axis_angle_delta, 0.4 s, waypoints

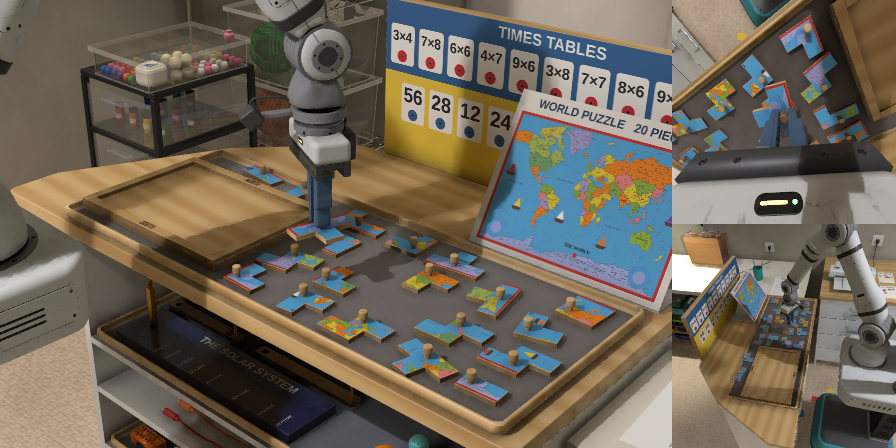R 454 -189 109, 0 0 -100, 43 90 0, 10. Base. Camera -355 -1034 667, 63 64 -44, 71 -71 0

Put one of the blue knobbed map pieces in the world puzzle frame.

position: -1.4 5.0 0.0; rotation: 0.00 0.01 1.00 27.7; gripper: 0.7
base: 0.0 0.0 0.0
